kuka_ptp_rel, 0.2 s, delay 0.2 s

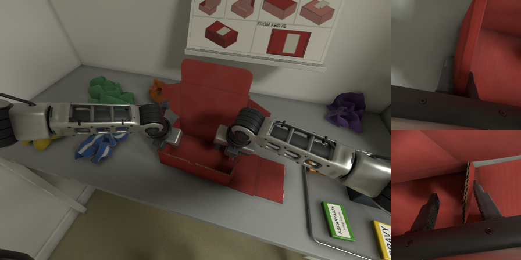R joints 53 24 -75 96 42 -79 80, 464 -45 874, 31 11 -95, -17 -97 -16, 55. L joints 65 42 -94 101 48 -61 58, 476 152 859, 36 -8 -93, -21 -98 0, 9. Torso joints 487. Base. Head 9 49. Camera 115 11 1358, 65 10 -75, 15 -99 0

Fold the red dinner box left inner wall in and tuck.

R: PTP_REL {A1 1.18, A2 -1.76, A3 -0.70, A4 -3.07, A5 0.93, A6 1.26, A7 -0.19}
R: GRIP(55.9)
L: PTP_REL {A1 -0.07, A2 -0.14, A3 -0.04, A4 -0.05, A5 -0.17, A6 -0.05, A7 0.13}
L: GRIP(4.9)
SET_torso({t1 1.0})
